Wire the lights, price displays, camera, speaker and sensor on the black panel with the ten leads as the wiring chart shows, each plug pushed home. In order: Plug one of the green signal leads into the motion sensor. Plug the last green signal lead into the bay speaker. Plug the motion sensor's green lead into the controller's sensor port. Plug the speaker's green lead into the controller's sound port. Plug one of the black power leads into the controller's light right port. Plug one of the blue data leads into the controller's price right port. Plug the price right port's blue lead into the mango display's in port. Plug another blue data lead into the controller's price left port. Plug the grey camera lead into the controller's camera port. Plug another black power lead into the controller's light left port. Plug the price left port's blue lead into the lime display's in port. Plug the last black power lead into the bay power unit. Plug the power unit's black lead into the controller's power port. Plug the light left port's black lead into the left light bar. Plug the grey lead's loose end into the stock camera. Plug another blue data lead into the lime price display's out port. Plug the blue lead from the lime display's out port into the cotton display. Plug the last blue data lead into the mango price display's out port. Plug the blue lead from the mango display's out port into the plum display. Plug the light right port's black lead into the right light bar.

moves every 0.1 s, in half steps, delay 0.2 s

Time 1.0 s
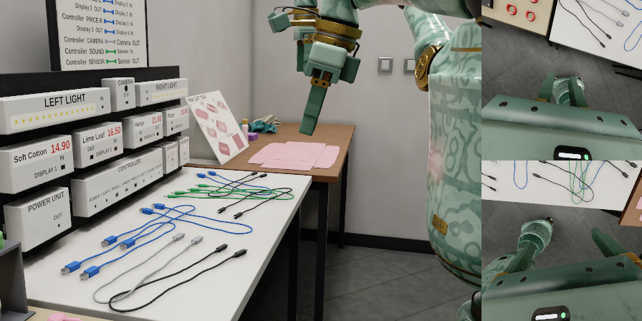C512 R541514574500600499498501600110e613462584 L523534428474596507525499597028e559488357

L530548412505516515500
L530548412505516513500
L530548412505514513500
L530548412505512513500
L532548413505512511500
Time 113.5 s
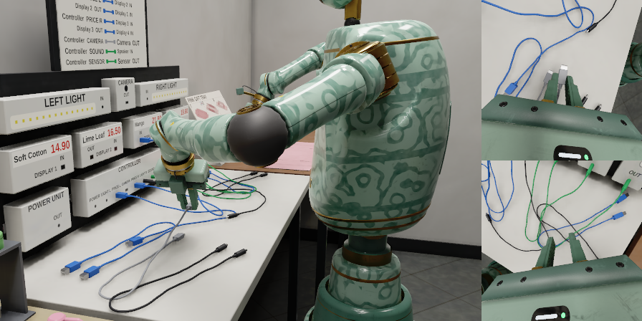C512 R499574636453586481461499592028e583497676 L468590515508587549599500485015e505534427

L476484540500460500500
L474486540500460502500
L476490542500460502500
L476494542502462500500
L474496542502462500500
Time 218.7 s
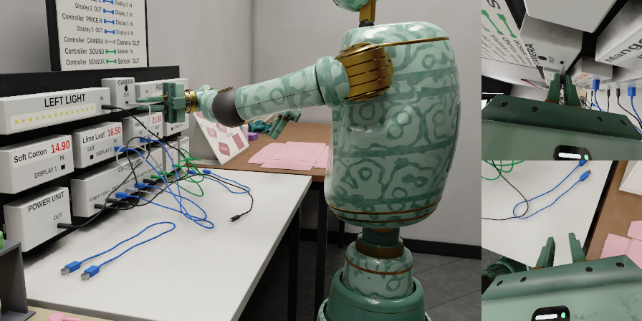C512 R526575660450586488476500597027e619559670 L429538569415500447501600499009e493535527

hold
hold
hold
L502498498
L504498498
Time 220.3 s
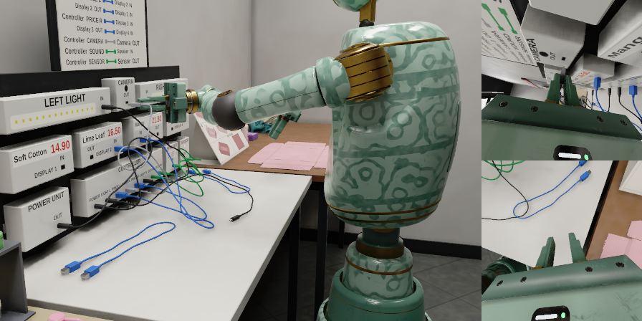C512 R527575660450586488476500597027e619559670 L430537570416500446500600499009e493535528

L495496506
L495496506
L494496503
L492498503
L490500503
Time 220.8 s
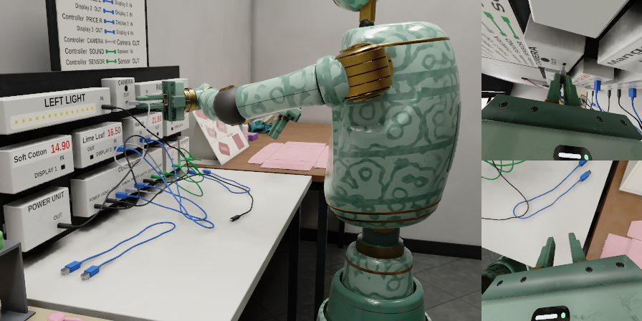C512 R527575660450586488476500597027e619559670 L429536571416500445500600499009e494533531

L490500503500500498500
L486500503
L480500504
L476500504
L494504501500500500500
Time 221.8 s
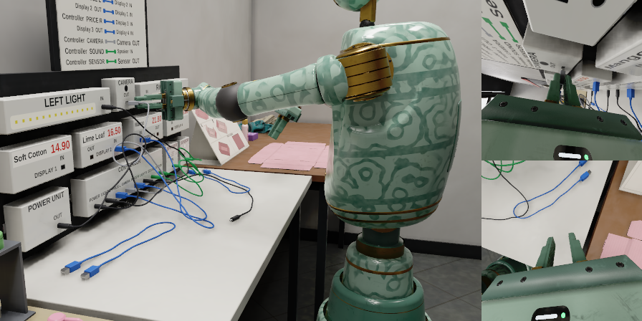C512 R527575660450586488476500597027e619559670 L428536572417501444502600499009e495532534

hold
L492498495500502502500
hold
L492496497500502502500
L494498497
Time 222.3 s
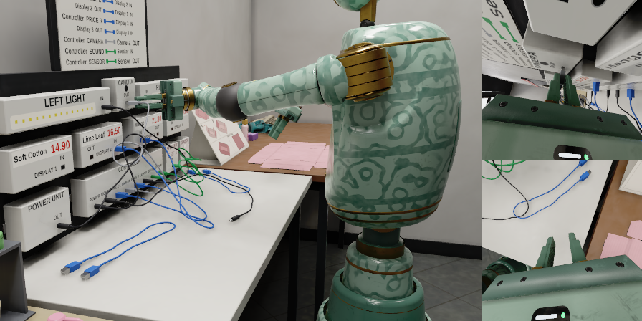C512 R527575660450586488476500597027e619559670 L428536572417501444502600499009e495532533

L494500497
L492500495
hold
L494498495
hold
L494496497
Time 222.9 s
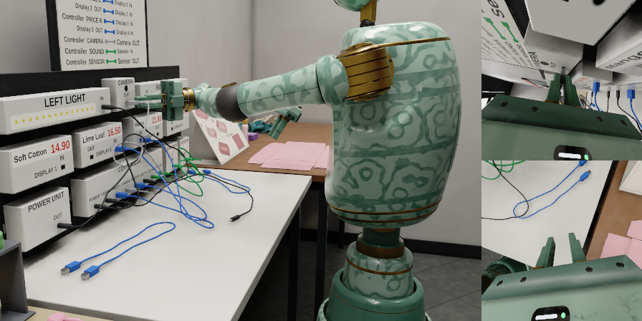C512 R527575660450586488476500597027e619559670 L428536572417500445501600499009e495532533

hold
L494498499
L496500500
L496500502
L496502502
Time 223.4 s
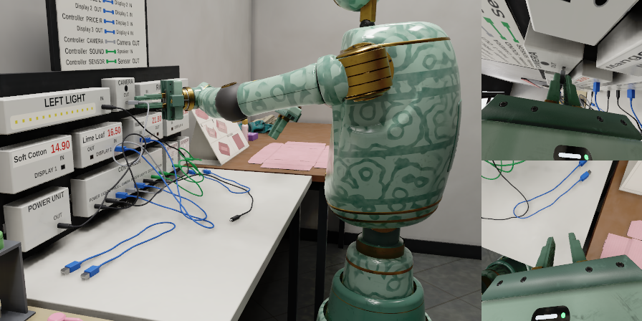C512 R527575660450586488476500597027e619559670 L428536572417500445501600499009e495532533

L496504502
L496504502
L496504502
L496506500
L494504495
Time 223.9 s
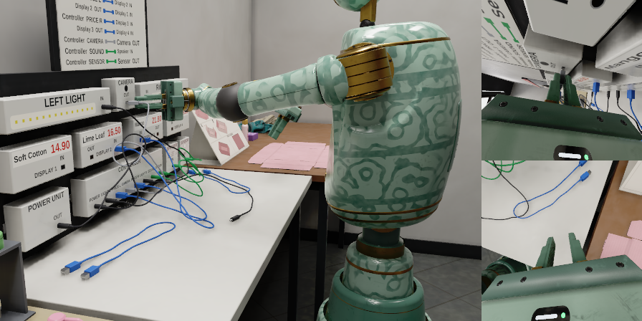C512 R527575660450586488476500597027e619559670 L428536573417500444500600499009e495532534

hold
L493504493
L493502493
L493502491
L491500489
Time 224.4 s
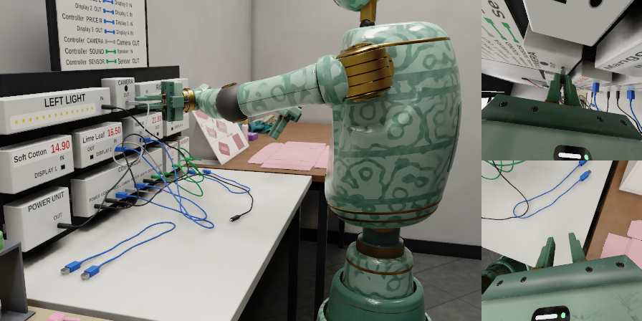C512 R527575660450586488476500597027e619559670 L428536573416499445500600499009e495532533

L491498489
hold
L492496495
L494494495
hold
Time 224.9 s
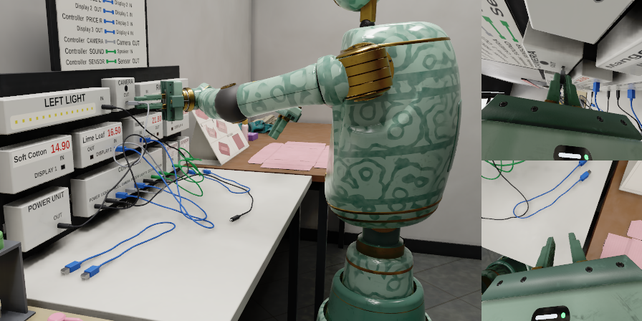C512 R527575660450586488476500597027e619559670 L428536572416500445501600499009e494532532

L494494499
L496496502
L497498506
hold
L497498508
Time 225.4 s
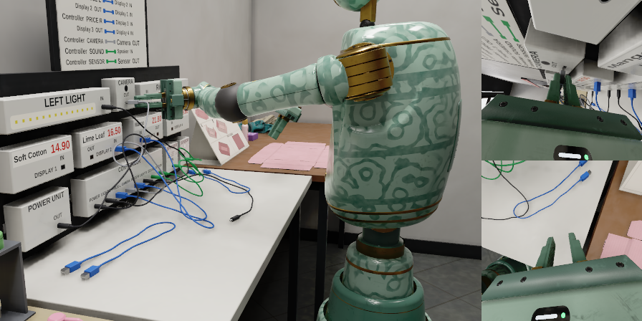C512 R527575659450586488476500597027e619559670 L428535572417501444502600499009e495532533

L499500508
L498498504
L496498498
hold
hold
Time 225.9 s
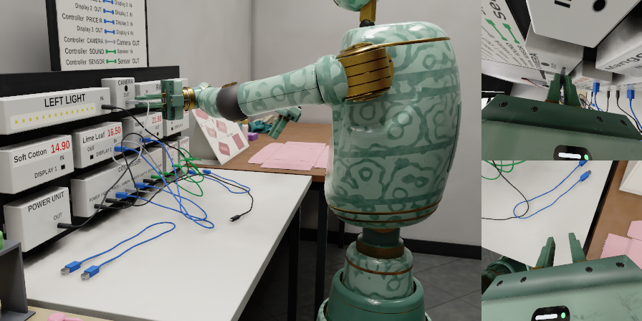C512 R527575660450586488476500597027e619559670 L428536573417500445501600499009e495532534

hold
L494500499
hold
L496500498
L496500498498502500500
L494500499
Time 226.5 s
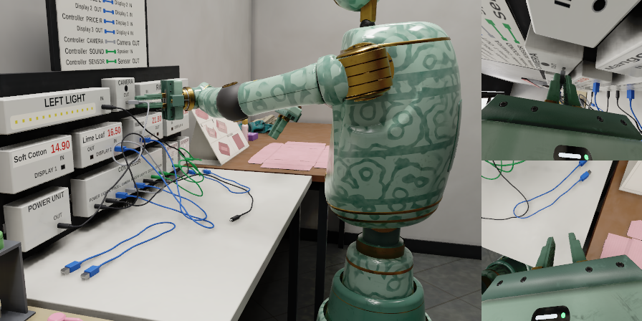C512 R527575660450586488476500597027e619559670 L428536573417500445501600499009e495532534

L496502500
L496504500
hold
L496506500
L494508499
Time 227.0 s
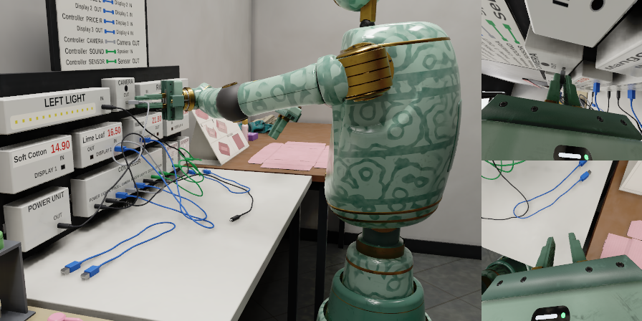C512 R527575660450586488476500597027e619559670 L428536573417499445500600498009e495532534

hold
L494508495
L494508495500500498500
L493510493
hold
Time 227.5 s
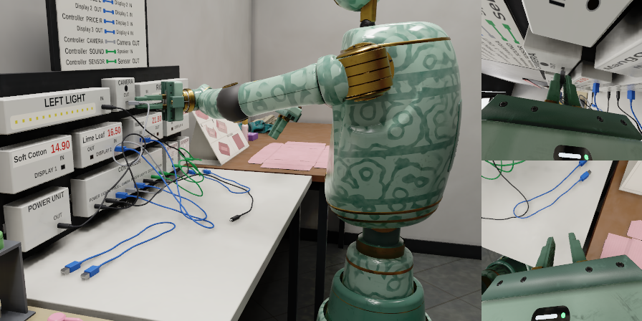C512 R527575660450586488476500597027e619559670 L428536573416499445500600498009e495532534

L491510489
L491510487
L489510487
L489508487
L491506489498498496500
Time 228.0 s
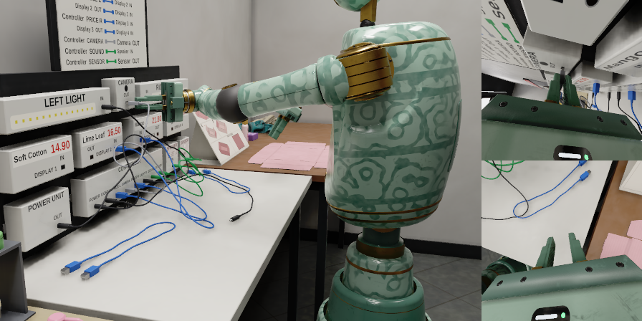C512 R527575660450586488476500597027e619559670 L428536573416498445499600498009e495533533

L491504493496498498500
L492502497494500499500
L492500497494500499500
L494498499494500499500
hold
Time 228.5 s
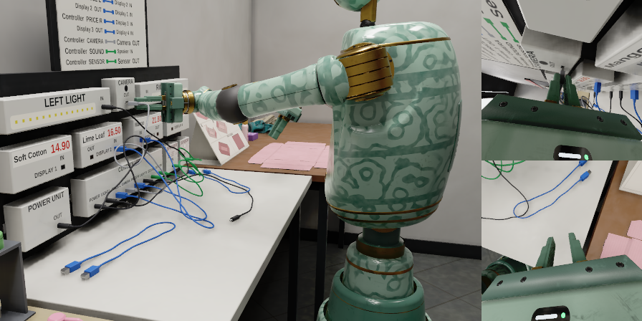C512 R527575660450586488476500597027e619559670 L428536572417496445499600495009e495533533

L494498499498502502500
L494496497
hold
L494496495
hold
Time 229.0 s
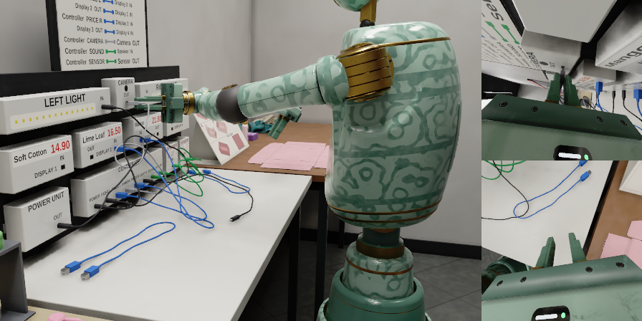C512 R527575660450586488476500597027e619559670 L428536572417495445499600492009e495533533

L494496495
L495494493
L494494495
hold
L494494497
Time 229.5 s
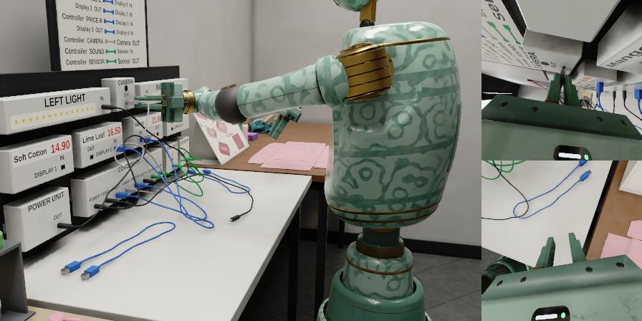C512 R527575660450586488476500597027e619559670 L428536572416495445499600492009e494533532

hold
L496492500
hold
L496490502
L498490502
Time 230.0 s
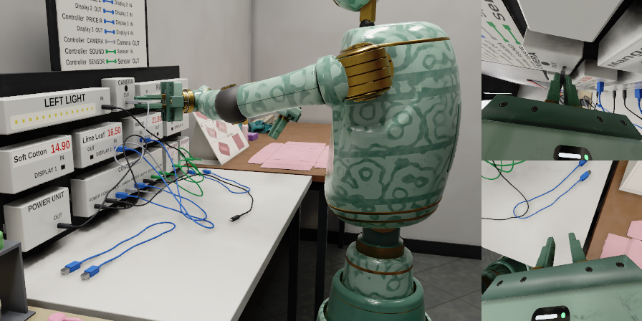C512 R527575660450586488476500597027e619559670 L428535572417496445500600492009e495533532

L500490504
L499490506
L499492506502502504500
L500496504504502502500
L500500504506502503500
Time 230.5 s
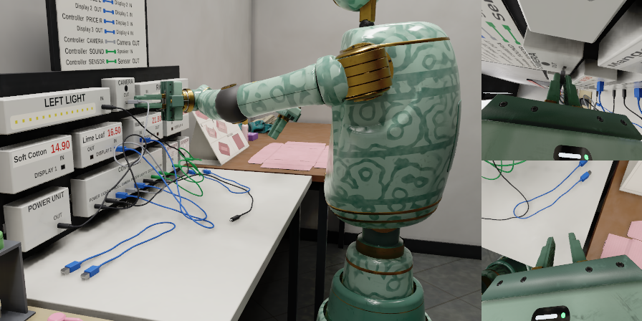C512 R527575659450586488476500597027e619559670 L428535572417497444501600493009e495532533

L498504502506504501500
hold
L498500500502500500500
hold
L496498502
